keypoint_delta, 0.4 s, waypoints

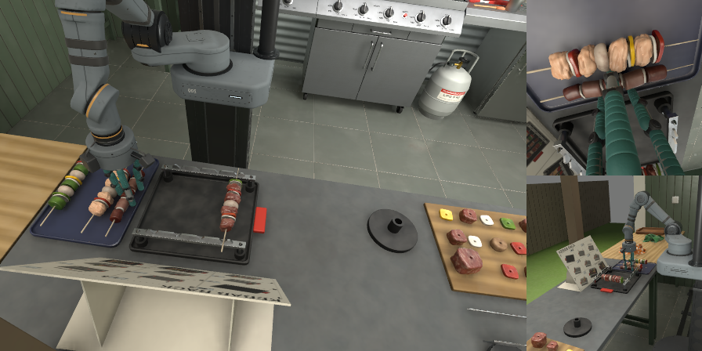R -304 668 521, 0 100 0, -39 0 92, 48. Base. Camera 1499, 7 73 67, 100 -9 0

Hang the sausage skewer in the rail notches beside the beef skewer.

R501502500493499513505499485 B500499500
